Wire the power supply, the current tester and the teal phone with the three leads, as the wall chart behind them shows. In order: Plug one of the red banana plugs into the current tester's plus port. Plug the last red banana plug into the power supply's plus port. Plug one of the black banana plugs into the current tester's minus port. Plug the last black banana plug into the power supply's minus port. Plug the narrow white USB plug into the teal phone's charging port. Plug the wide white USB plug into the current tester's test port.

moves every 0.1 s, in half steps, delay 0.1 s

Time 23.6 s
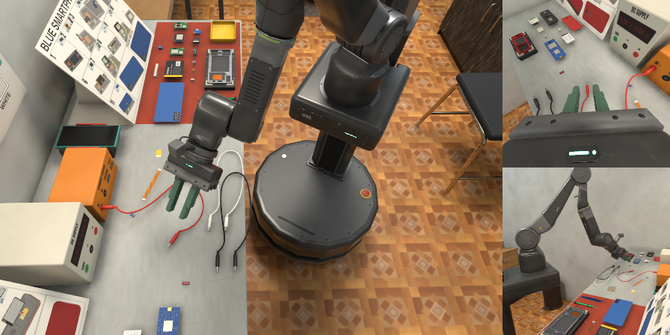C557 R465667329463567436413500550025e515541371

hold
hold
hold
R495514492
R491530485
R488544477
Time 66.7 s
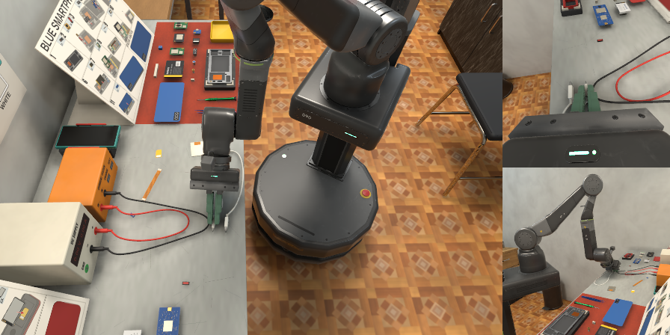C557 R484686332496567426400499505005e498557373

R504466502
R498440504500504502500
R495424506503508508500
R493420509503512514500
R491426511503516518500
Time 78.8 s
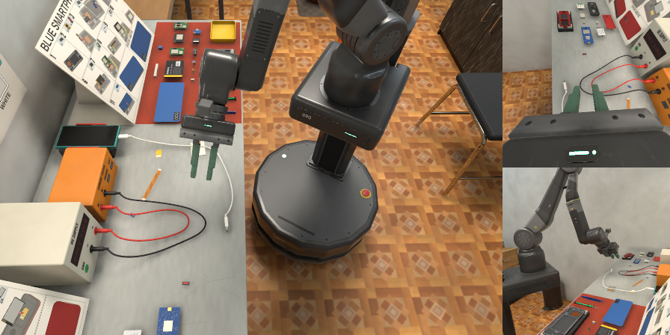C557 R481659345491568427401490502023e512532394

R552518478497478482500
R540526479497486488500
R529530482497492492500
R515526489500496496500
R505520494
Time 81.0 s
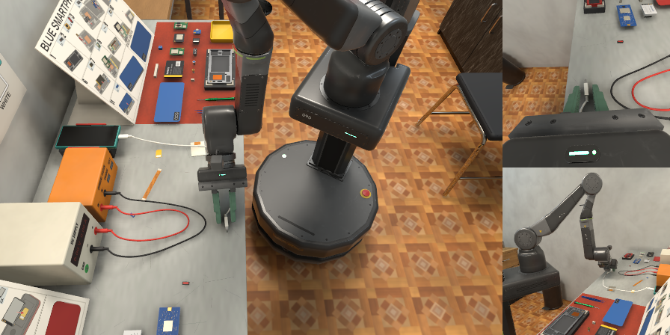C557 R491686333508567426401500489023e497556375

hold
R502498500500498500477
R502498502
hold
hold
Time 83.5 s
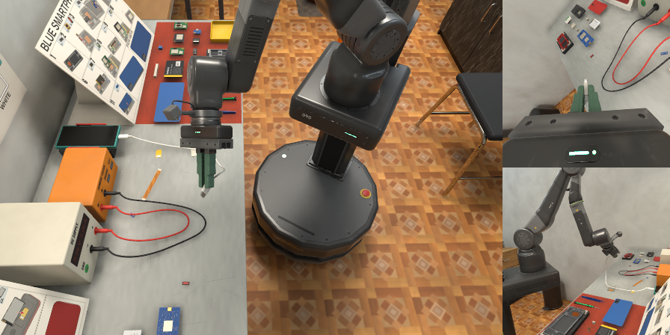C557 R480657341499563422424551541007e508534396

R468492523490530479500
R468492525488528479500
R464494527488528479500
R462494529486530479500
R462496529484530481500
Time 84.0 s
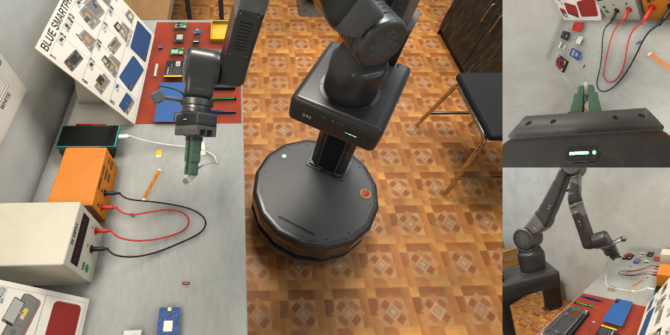C557 R470655348490556418450569553007e503537401

R462498529484530481500
R462498527484530481500
R464498525483530483500
R466500523481530486500
R466502523481530486500
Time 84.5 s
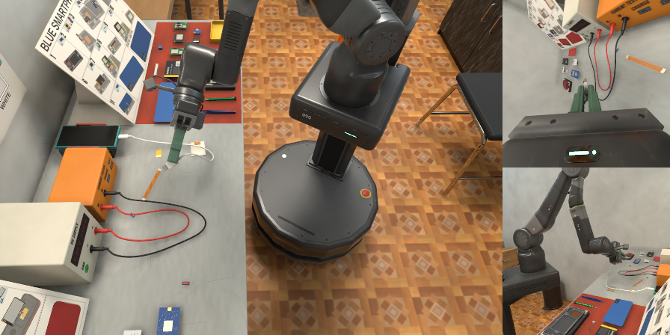C557 R460655355475546415478583551007e497541405

R468502521481532486500
R470502521479532488500
R469502519479530490500
R469504519479530490500
R471504516477530490500
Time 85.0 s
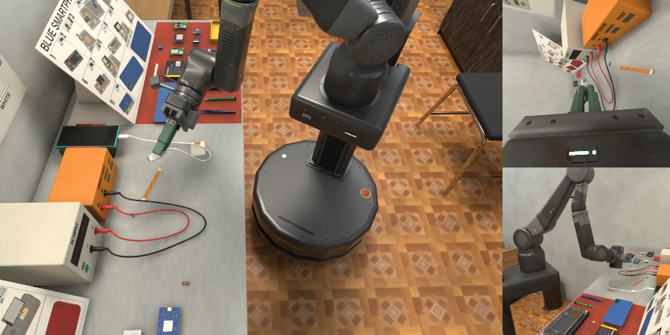C557 R449656361454532417504594535007e492547403

R473506516477532492500
R467512519477532492500
R459520519479530494500
R453528520482526495500
R449532520484522497500
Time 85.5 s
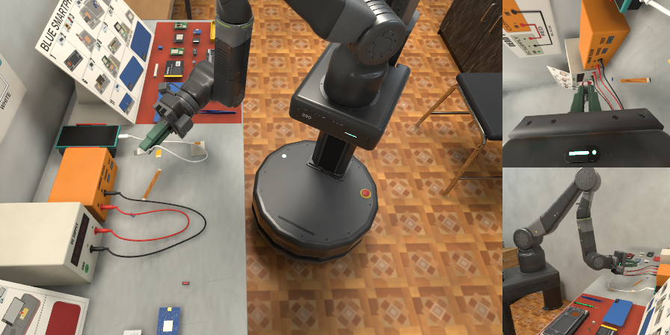C557 R440660366436522426517598514007e486558397

R455532516490514499500
R464528507496506500500
R476520502498502500500
R484512501
R494506500
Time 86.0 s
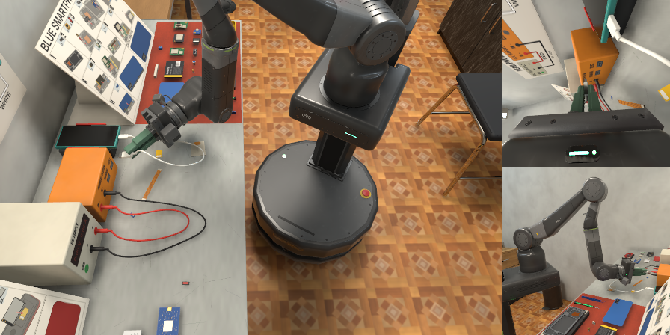C557 R430667368430517431519598506007e480567397

hold
hold
hold
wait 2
R496508500
R492520499500502500500
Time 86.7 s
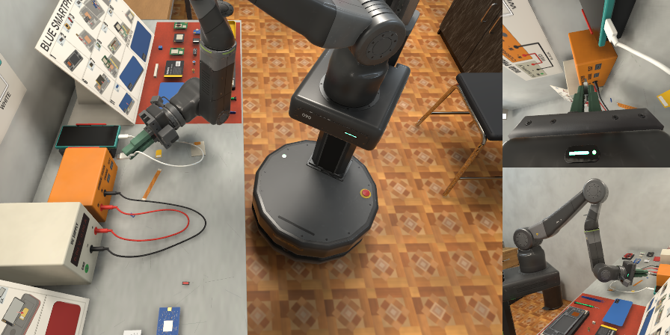C557 R429668368430518431519598506007e480568397

R490528499
R490528499
R488522499
R488518499
R488510499
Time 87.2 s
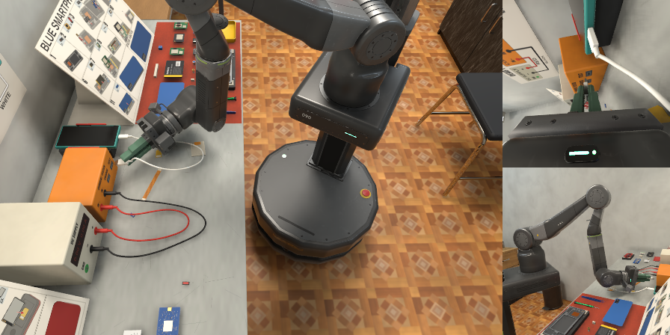C557 R426675368430518431519598506007e477575396

R488504501
R488502501
R488502501
R488500501
R484500499
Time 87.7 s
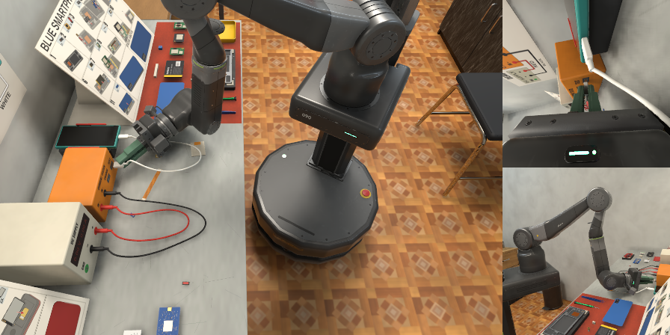C557 R423677368430518431519598506007e476576397

hold
hold
hold
R486500499
R482500499
R478500498
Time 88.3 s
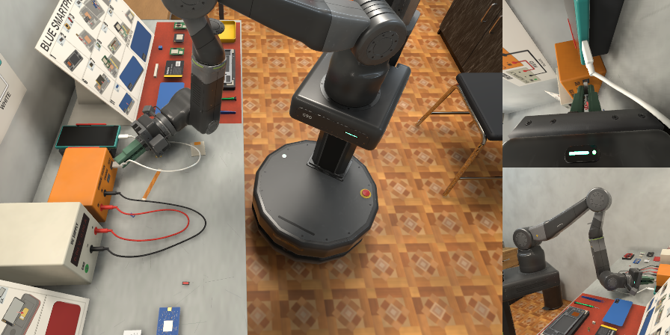C557 R422677368431518430519598506007e476577398

R476500498
R478498498
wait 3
R478498498
R476498498
hold
hold
R482498497502506502500
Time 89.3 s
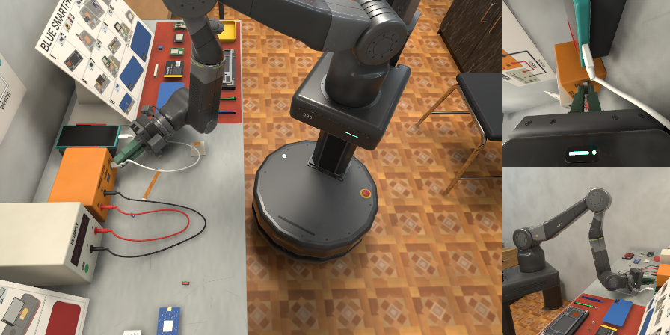C557 R421677368431518430519598506007e476577398

R486498499
R492498499
R496498500
R500498500
R504498500
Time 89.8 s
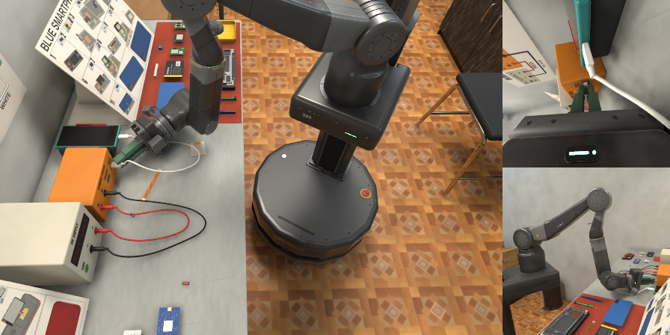C557 R421677368430518431519598506007e476577397

hold
hold
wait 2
R506498500
hold
hold
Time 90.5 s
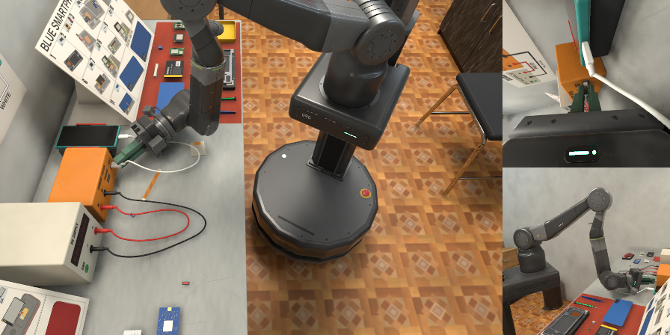C557 R421677368429518432519598506007e476576396

R504498500
R502498500500498500514
hold
hold
hold
R502496504
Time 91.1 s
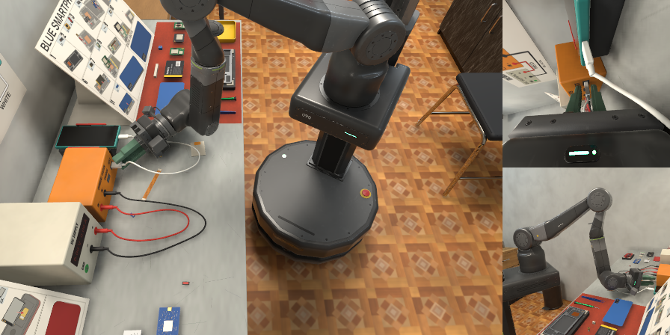C557 R422677367429518432519598506021e476577396

R505494518
R511490533
R516474549
R518458553502500500540
R513444539512496503540
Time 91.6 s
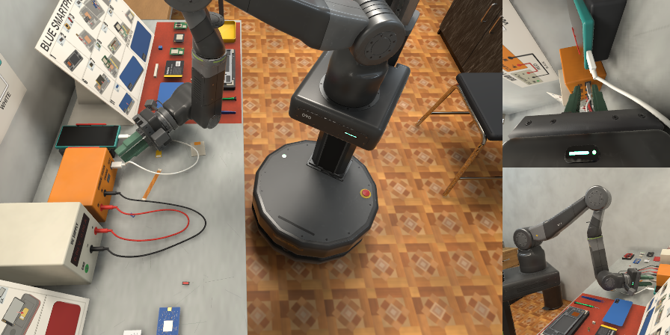C557 R424673375429518432519598506021e477571405

R510442519522492504540
R509452507531490506540
R508468501535490507540
R508480497537490509540
R510484495535490509526
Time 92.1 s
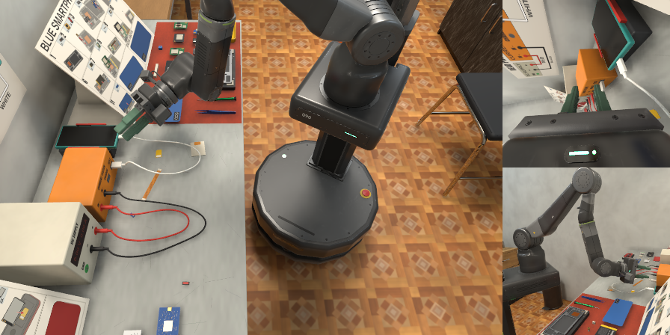C557 R426662379433531433512594531051e486554409

R512486495535490509500
R512486495535490509500
R511486493535490511500
R513488491535490513500
R515490489535492513500
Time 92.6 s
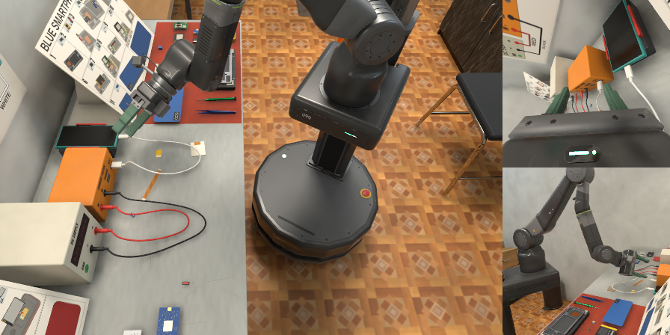C557 R428658378435546439499579561066e495544405

R515490487533492513500
R515490485533492513500
R517492485533492515500
R519492482533490515500
R517492485533492515500
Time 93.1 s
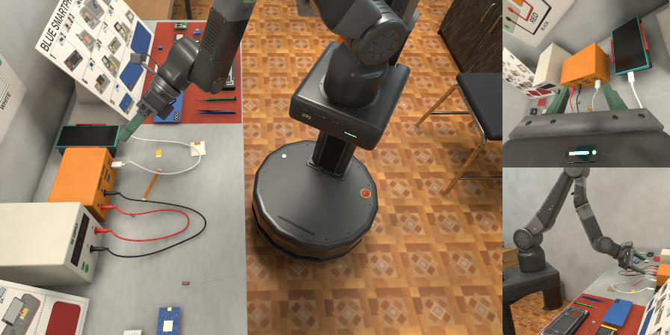C557 R432656374433554450484556582066e503538397

R515490485532492517500
R517492483532492517500
R515492485532492517500
R515490485530492518500
R517490483528492518500
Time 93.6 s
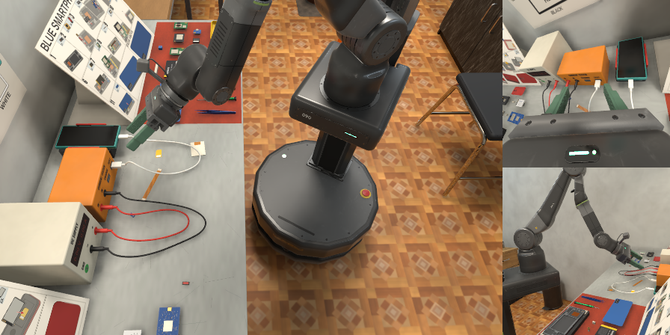C557 R436654370427556461471526592066e511534390

R518490480527494516500
R522488476525494516500
R526484472521494514500
R530484469513496509500
R528486470
